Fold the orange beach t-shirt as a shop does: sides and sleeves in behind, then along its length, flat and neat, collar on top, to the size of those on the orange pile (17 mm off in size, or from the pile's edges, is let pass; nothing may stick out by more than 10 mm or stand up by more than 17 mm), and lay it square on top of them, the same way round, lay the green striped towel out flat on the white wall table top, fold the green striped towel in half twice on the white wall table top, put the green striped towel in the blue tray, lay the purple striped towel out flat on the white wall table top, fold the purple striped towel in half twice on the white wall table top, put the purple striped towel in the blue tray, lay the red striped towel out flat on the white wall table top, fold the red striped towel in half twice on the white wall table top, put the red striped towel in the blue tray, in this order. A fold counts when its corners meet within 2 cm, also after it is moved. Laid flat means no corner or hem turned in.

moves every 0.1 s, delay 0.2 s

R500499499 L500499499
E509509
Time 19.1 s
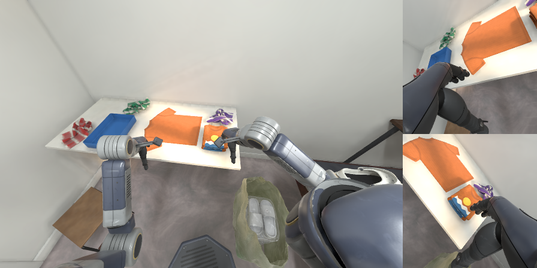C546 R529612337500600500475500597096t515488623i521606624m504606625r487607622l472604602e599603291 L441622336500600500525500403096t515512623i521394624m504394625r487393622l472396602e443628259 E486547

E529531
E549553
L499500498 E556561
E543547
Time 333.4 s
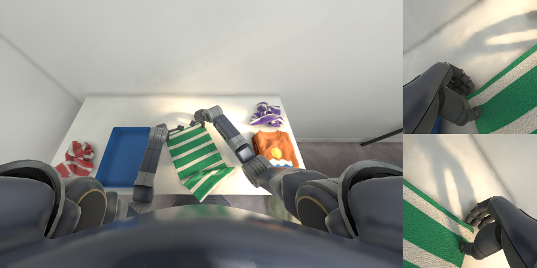C562 R499678366502600496450504587037t514520624i521572625m504572625r488573622l473574610e553623280 L450678343502600497535496407037t514480624i521428626m504428625r487427622l472425609e448629242 E500562

R503503494t501506500i500496500m500495500r500494500l500496500 L503503493t500495500i500507500m500505500r500505500l500506500
R503503493t501505500i500496500m500495500r500494500l500495500 L503503492t500495500i500506500m500505500r500505500l500505500
R503503492t501505500i500496500m500495500r500494500l500495500 L503503492t501496500i500506500m500505500r500505500l500505500
R503503492t501504500i500496500m500495500r500494500l500494500 L504503492t501497500i500507499m500505500r500506500l500505500
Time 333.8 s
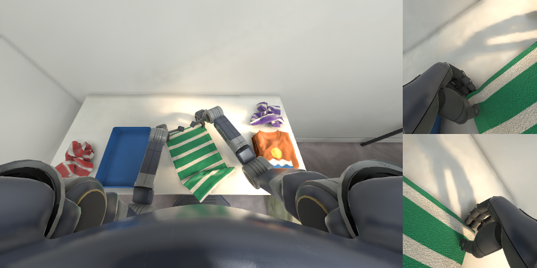C562 R500678365502600496450504587027t514525624i521568625m504567625r488566622l473570610e553623279 L451678342502600497535496407025t514474624i521434626m504433625r488433622l472431609e448629241 E500562

R503503493t501503500i500496500m500495500r500494500l500494500 L504503493t500498500i500507499m500505500r500506500l500505500
Rt501502501i500496500m500495500r500494500l500494500 L502503495t500498501i500506500m500505500r500506500l500505500
Rt501501501i500495500m500495500r500494500l500494500 Li500505500m500505500r500506500l500505500
Rt501502501i500495500m500495500r500494500l500494499 Lt501498501i500506500m500505500r500506500l501505500
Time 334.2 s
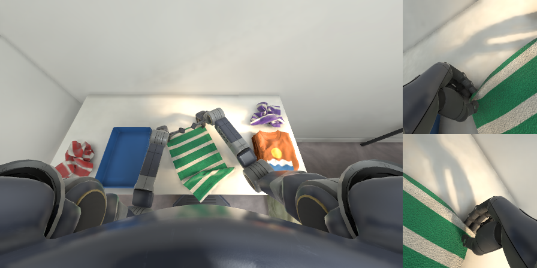C562 R501678363502600496450504587013t514533623i521562625m504560626r488558622l472562610e554624276 L452678340502600497535496407012t514467623i521441625m504440625r487440622l472438609e449629239 E500562

Rt501504500i500495500m500494499r500494499l500494499 Lt501497501i500507500m500505500r500506500l501505500
Rt501504500i500495500m500494499r500494499l500494500 Lt501496500i500506499m500505500r500506500l500505500
Rt501505500i500494500m500494500 L500503498t501495500i500507498m500505500r500506500l500505500
Rt502501500i500494500m500494500l500495500 Li500506498m500506500l500505500
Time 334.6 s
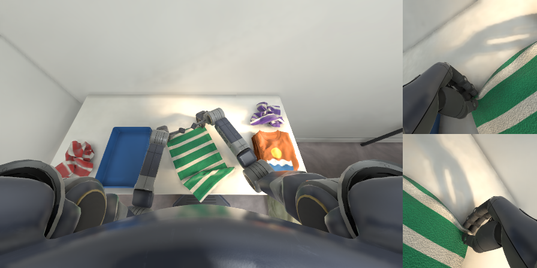C562 R501678363502600496450504587006t513535625i521557626m504555626r487550622l472554609e554624276 L452678340502600496535496407003t514465625i521447626m504446625r487448622l473444609e448629239 E500562

Ri500493499m500493499 Lt501494499i499504499m500502499l500505500
Rt502505499m500496498 Lt503479492i498513495m501506496
Rt503519494i499491496m500494496 Lt505465484i497520491m501510494
Rt504532487i498485493m501490494 Lt506460479i497524489m501512494
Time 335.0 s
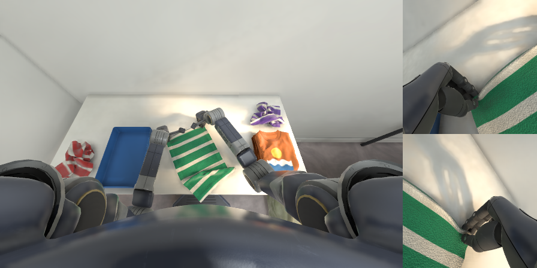C562 R501677363502600497450504587003t514534625i521552626m504552627r488547621l472549609e554624276 L452677340502600496535496407001t514465625i521448626m504449626r487453622l472451609e448629239 E500562

R501504497t506542479i498479490m501487493
Ri499479489
Lt505461479i496524488
Ri499477489 Lm503509495
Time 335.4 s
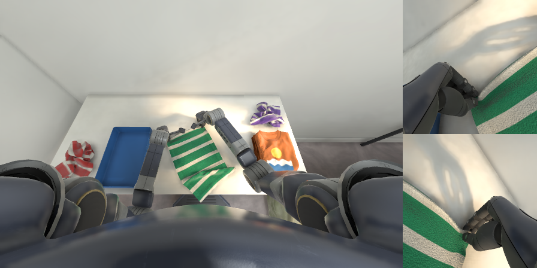C562 R501678362502600496450504587000t513538625i519552626m502551626r488547621l472549609e554624276 L452677340502600496535496407000t515462625i522449626m502452625r487453622l472452609e448629239 E500562

Ri497477489
hold
Lt505461479
R501501498 L500501498
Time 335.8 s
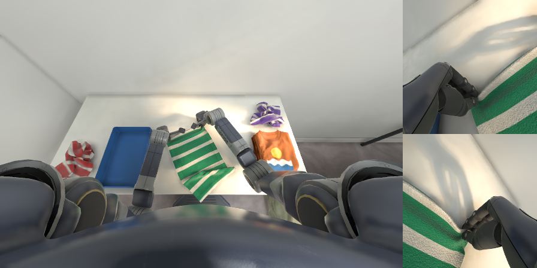C562 R501678363502600496450504587000t515539625i521553626m502550626r488547621l472549609e554624276 L452678340502600496535496407000t515462625i522448626m506452625r487453622l472452609e448629239 E500562

R501496498501500501500 L501496498501501501500
R501489498502500501500t505539479i497476489m504488494 L501489498502501501500m499510494
R501481497503500502500 L501481498503501501500
R501476497504500502500i497475488 L502476498504501502500
R501476497504500502500m504487494 L502476498504500502500
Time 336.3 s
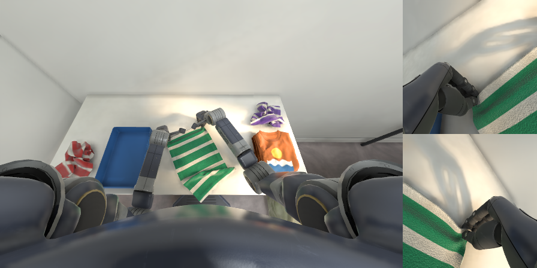C562 R501675362501600498450503587000t515540624i522553626m502549626r488547621l472549609e555625274 L452675339501600497535497406000t515461624i522448626m506452625r487453622l472452609e449629237 E500562

R501479499503500502500 L502479499504500501500
R501484499502500501500 L502484500503501501500
R500490499502500501500 L501490500
R500496499
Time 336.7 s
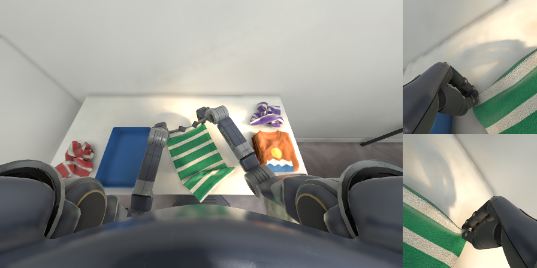C562 R501666362498600503450496587000t515539625i521553626m502549626r488547621l472549609e555626271 L453666339499600504534504406000t515461624i522448626m506452625r487453622l472452609e448629236 E500562

hold
hold
hold
R501494500 L501495500502501500500
R503488501502501501500 L503488502503501501500
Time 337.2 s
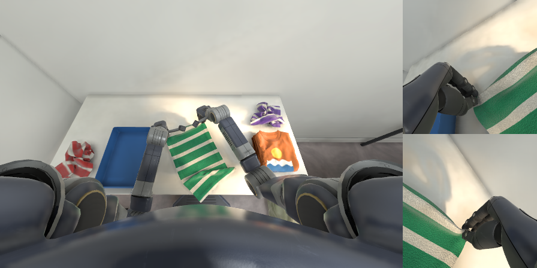C562 R502663361497600505450494587000t515539625i521553626m502548626r488547621l472549609e555626270 L453663339498600505533505406000t515461624i522448626m506452625r487453622l472452609e448629236 E500562

R505481501504502502500 L504482504504502502500
R506477501505502503500 L505476506505503502500
R507473502506501503500 L505473507506504502500
R507471502506502503500 L506470508507505502500
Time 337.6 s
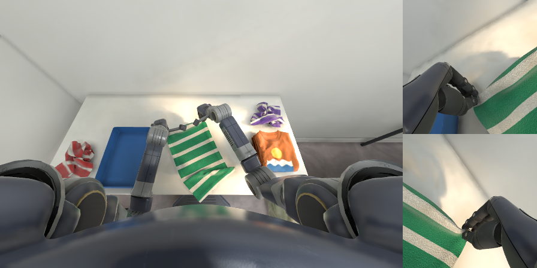C562 R503659362496600508452491587000t515539625i521553626m502548626r488547621l472549609e556626270 L454659341497600509532509406000t515461624i522448626m506452625r487453622l472452609e448629236 E500562

R507470503506502504500 L506469509507505502500
R508470504506502504500 L506470510507504502500
R508470504506503503500 L506470510507504501500
R508470503507503503500 L507470510507505501500
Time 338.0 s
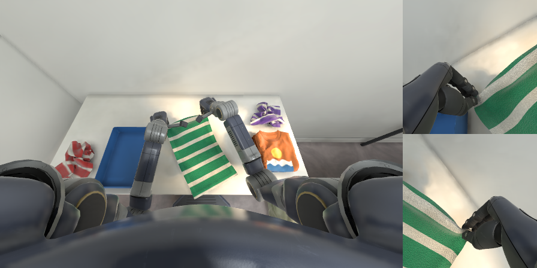C562 R505646364491598517455481587000t515539625i521553626m502548626r488547621l472549609e556627268 L456646345495598518525519405000t515460624i522448626m506452625r487453622l472452609e448629239 E500562

R508470503507502503500 L507471510507505501500
R508470504506503503500 L506470510507505501500
R508470504506503503500 L506471511507505501500
R509471504507503503500e504498505 L506471511507505501500
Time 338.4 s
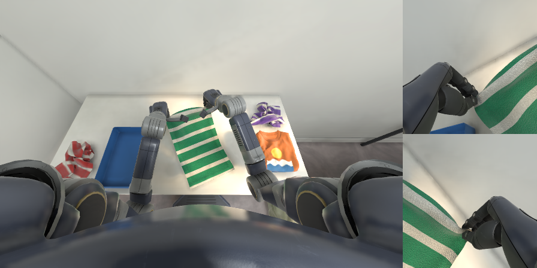C562 R509633366487595527459470586000t515539625i521553626m502549626r488547621l472549609e557627268 L459633350495596529518530406000t515460624i522448626m506452625r487453622l472452609e448630244 E500562

R509471504507503502500 L507471512507505501500
R509471504506504502500 L507471512507505501500
R508471505506504503500 L507471512507505500500
R508471505506503503500 L506471512507505500500
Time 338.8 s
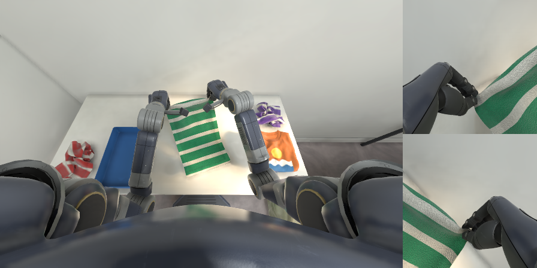C562 R512620369485592537465460585000t515540625i521553626m502549626r488547621l472549609e558626270 L461620356496592539510539409000t515460624i522448626m506452625r487453622l472452609e447629251 E500562

R508472505506503502500 L506471512507505500500
R508471505506504502500 L506471513507505500500
R508472505506504502500 L506472513507505500500
R507471505506503502500 L506472513506505500500
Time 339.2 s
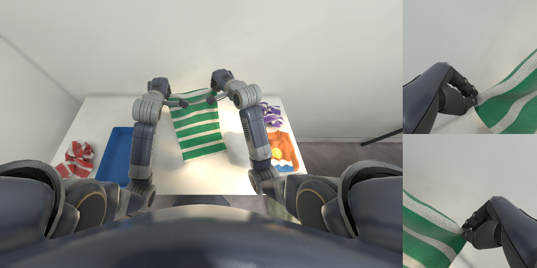C562 R516608372484588546471452583000t515540625i521553626m502549627r488547621l472549609e558625273 L465607362498587548503548413000t515459624i522448626m506452625r487453622l472452609e447629260 E500562

R507471506506503502500 L506471512506505500500
R508470506506503502500 L506470512507504500500
R508471506506503501500 L506471513507504500500
R508471506506504501500 L507471513506505499500
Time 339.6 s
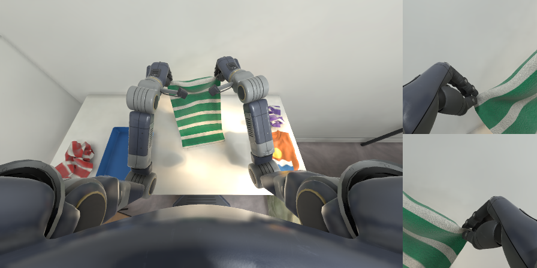C562 R519595375484583554477444579000t515540625i521553626m502549627r488547621l472549609e558623278 L467595369502583556496556418000t515459624i522447626m506452625r487453622l472452609e447626270 E500562

R507471507506504501500 L506471513505504499500
R506472508506503502500 L505472514505504499500
R505474509506503501500 L505474515506503499500
R504475511505503501500 L504476517506503499500
